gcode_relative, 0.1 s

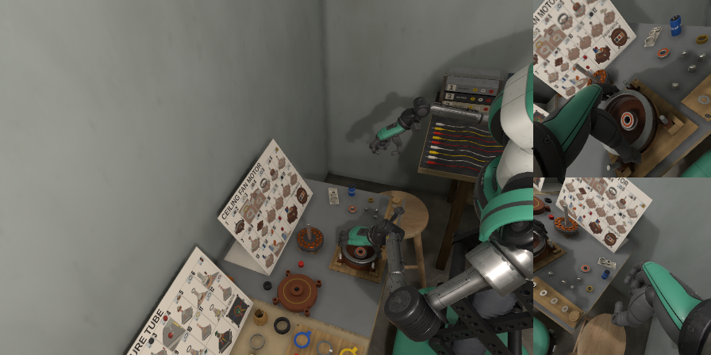R 397 -322 188, -3 17 -99, 99 17 -1, 24, tips 16 20 107, 16 74 107, 6 44 74, -10 40 66, -22 39 59. L 403 13 48, -1 -5 -100, -97 26 -1, 96, tips 15 22 118, 22 -114 119, 4 -115 121, -12 -111 119, -28 -106 100. Base. Camera 238 836 1235, 37 -62 -70, -91 -39 -13

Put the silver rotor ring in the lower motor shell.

T1 G91 G1 X0.0 Y0.0 Z0.0 A0.0 B0.0 C0.0 S23.8
T2 G91 G1 X-0.1 Y-0.3 Z-2.2
T2 M100 (thumb) 0.6 1.5 -1.1
T2 M100 (index) -0.8 -0.6 -0.9
